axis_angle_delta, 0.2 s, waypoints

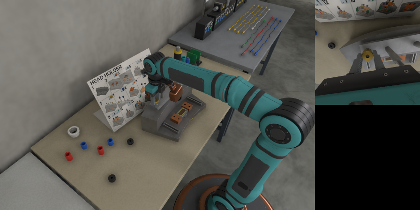R 537 218 164, 0 0 -100, 59 -81 0, 31. Base. Camera -211 488 949, 65 -24 -72, -35 -94 1

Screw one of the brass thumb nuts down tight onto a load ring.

position: 0.0 0.0 0.0; rotation: -0.64 0.42 0.64 0.1; gripper: 4.6
base: 0.0 0.0 0.0
